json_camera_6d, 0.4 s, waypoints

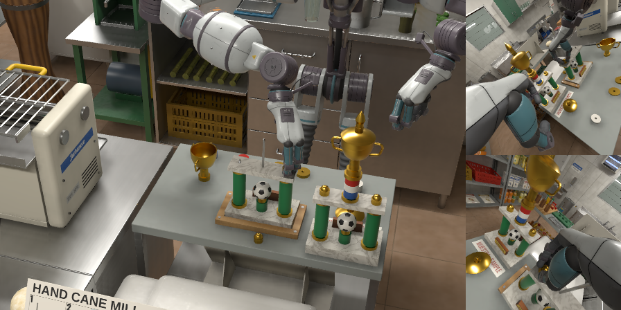R 149 24 1811, -1 82 58, 9 58 -81, 10, tips 18 43 152, 33 67 153, 9 80 155. L 459 -78 1805, 0 81 59, 72 -41 56, 29, tips 24 -24 133, 24 -92 135, 9 -54 93. Base. Camera 1273, 0 -81 -58
{"right": {"position": [0.149, 0.024, 1.811], "rotation": [0.996, -0.044, 0.077, 0.088, 0.576, -0.812], "gripper": 0.010, "thumb": [0.018, 0.043, 0.152], "index": [0.033, 0.067, 0.153], "middle": [0.009, 0.080, 0.155]}, "left": {"position": [0.459, -0.078, 1.805], "rotation": [-0.690, -0.426, 0.585, 0.723, -0.406, 0.558], "gripper": 0.029, "thumb": [0.024, -0.024, 0.133], "index": [0.024, -0.092, 0.135], "middle": [0.009, -0.054, 0.093]}, "base": [0.000, 0.000, 0.000]}

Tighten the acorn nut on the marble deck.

{"right": {"position": [0.145, 0.026, 1.811], "rotation": [0.965, 0.165, -0.206, -0.264, 0.555, -0.789], "gripper": 0.000, "thumb": [0.029, 0.080, 0.135], "index": [0.030, 0.056, 0.148], "middle": [0.007, 0.053, 0.142]}, "left": {"position": [0.458, -0.078, 1.804], "rotation": [-0.690, -0.425, 0.586, 0.724, -0.406, 0.558], "gripper": 0.030, "thumb": [0.024, -0.023, 0.134], "index": [0.024, -0.092, 0.135], "middle": [0.009, -0.055, 0.092]}, "base": [0.000, 0.000, -0.001]}
